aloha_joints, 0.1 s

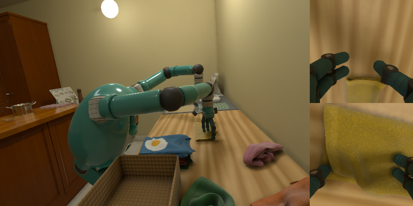R joints 122 39 -80 80 95 -87 -38, 565 -13 803, 0 0 -100, -26 97 0, 90, tips 0 -54 146, 12 53 147, -12 53 147. L joints 136 81 -95 98 -71 88 42, 536 278 900, 0 0 -100, 100 -2 0, 35, tips 0 26 145, 12 -26 147, -12 -25 147. Torso joints 322. Base. Camera 512 -887 1156, -24 95 -18, 97 22 -12
[2.372, 1.420, -1.650, 1.705, -1.238, 1.544, 0.741, 0.28, 0.000, 0.026, 0.145, 0.012, -0.026, 0.147, -0.012, -0.025, 0.147, 2.128, 0.688, -1.392, 1.389, 1.664, -1.522, -0.667, 0.71, 0.000, -0.054, 0.146, 0.012, 0.053, 0.147, -0.012, 0.053, 0.147, 0.322, 0.000, 0.000, 0.000]

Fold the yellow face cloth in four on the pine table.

[2.372, 1.420, -1.650, 1.705, -1.238, 1.544, 0.741, 0.27, 0.000, 0.027, 0.146, 0.012, -0.026, 0.147, -0.012, -0.026, 0.147, 2.124, 0.697, -1.392, 1.396, 1.662, -1.521, -0.669, 0.72, 0.000, -0.055, 0.145, 0.012, 0.053, 0.147, -0.012, 0.053, 0.147, 0.322, 0.000, 0.000, 0.000]
